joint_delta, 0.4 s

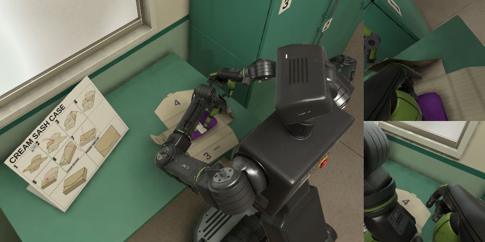R joints 19 64 -39 129 33 -44 61, 430 -175 935, 16 41 -90, 97 12 23, 37, tips 14 11 113, 15 82 114, 6 44 75, -10 40 66, -22 39 59. L joints 50 1 -72 81 52 -73 -12, 389 -126 825, -3 23 -97, -12 97 23, 72, tips 15 12 123, 15 -105 124, 6 -44 74, -10 -40 66, -21 -39 60. Torso joints 461. Base. Camera -113 535 2028, 41 -38 -83, -69 -72 0

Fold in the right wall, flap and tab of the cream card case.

R502496499499499497500501t501500500i500500500m500500500r500500500l500500500 L500499498497499498500499t500500500i500497499m500500500r500500500l500500500 B500500500
